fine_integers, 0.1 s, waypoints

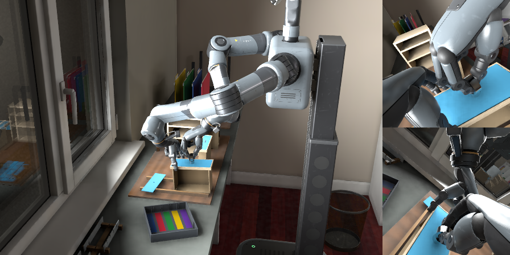R 405 236 162, 2 0 -100, 100 5 2, 0, tips 17 43 122, 24 54 123, 6 61 124, -14 42 56. L 463 238 130, -30 0 -95, 0 100 0, 71, tips 17 -3 124, 27 -90 125, 6 -90 125, -14 -43 57. Base. Camera 99 1905 967, 17 -91 -37, -98 -18 1
40473,23637,16212,21613,22627,175,0,1693,4290,12185,2418,5425,12281,560,6102,12435,-1353,4247,5630,46291,23793,13013,-54,-28402,-16,7051,1691,-291,12374,2750,-8991,12479,560,-8992,12506,-1356,-4297,5677,0,0,0

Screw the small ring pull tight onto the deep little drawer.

40412,23716,16332,21486,22850,155,89,2096,6721,10970,2330,4358,11820,560,4237,11344,-1342,4252,5622,46352,23813,12946,-28,-28409,-35,5619,2065,-4300,11773,2653,-6820,12368,360,-6998,12203,-1348,-4306,5679,11,1,2
